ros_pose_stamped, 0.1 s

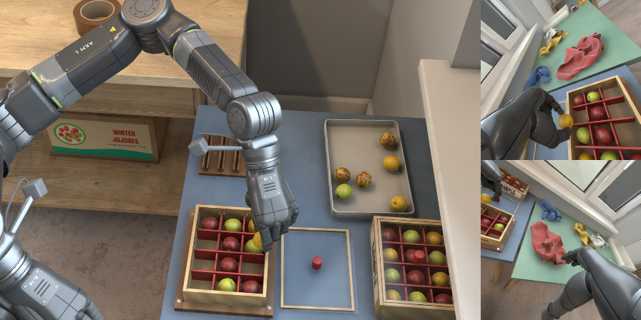R 429 -75 187, 0 0 -100, 100 -9 0, 96, tips 15 -12 123, 21 106 124, 4 106 125, -13 107 122, -28 104 102. L 608 228 93, 1 -1 -100, -62 79 -2, 15, tips 15 -25 124, 15 -67 125, 7 -44 64, -10 -41 58, -22 -42 53. Camera 801 -382 1034, -24 61 -76, 93 36 0
right_pose: {position: {x: 0.4292, y: -0.0755, z: 0.1871}, orientation: {x: -0.738, y: -0.675, z: 0.001, w: 0.001}}
right_gripper: {position: 0.0960}
right_thumb: {thumb_x: 0.0150, thumb_y: -0.0120, thumb_z: 0.1231}
right_index: {index_x: 0.0211, index_y: 0.1056, index_z: 0.1242}
right_middle: {middle_x: 0.0040, middle_y: 0.1063, middle_z: 0.1253}
right_ring: {ring_x: -0.0125, ring_y: 0.1067, ring_z: 0.1216}
right_little: {little_x: -0.0281, little_y: 0.1044, little_z: 0.1022}
left_pose: {position: {x: 0.6081, y: 0.2283, z: 0.0928}, orientation: {x: -0.326, y: 0.945, z: -0.007, w: 0.005}}
left_gripper: {position: 0.0151}
left_thumb: {thumb_x: 0.0152, thumb_y: -0.0253, thumb_z: 0.1243}
left_index: {index_x: 0.0151, index_y: -0.0666, index_z: 0.1255}
left_middle: {middle_x: 0.0067, middle_y: -0.0444, middle_z: 0.0644}
left_ring: {ring_x: -0.0103, ring_y: -0.0413, ring_z: 0.0579}
left_little: {little_x: -0.0217, little_y: -0.0415, little_z: 0.0526}

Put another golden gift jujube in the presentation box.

right_pose: {position: {x: 0.4293, y: -0.0756, z: 0.1870}, orientation: {x: -0.738, y: -0.675, z: 0.001, w: 0.002}}
left_pose: {position: {x: 0.6018, y: 0.2045, z: 0.0771}, orientation: {x: -0.283, y: 0.959, z: -0.003, w: 0.003}}
left_gripper: {position: 0.0005}
left_thumb: {thumb_x: 0.0152, thumb_y: -0.0333, thumb_z: 0.1224}
left_index: {index_x: 0.0160, index_y: -0.0597, index_z: 0.1240}
left_middle: {middle_x: 0.0067, middle_y: -0.0445, middle_z: 0.0645}
left_ring: {ring_x: -0.0104, ring_y: -0.0415, ring_z: 0.0578}
left_little: {little_x: -0.0212, little_y: -0.0411, little_z: 0.0528}
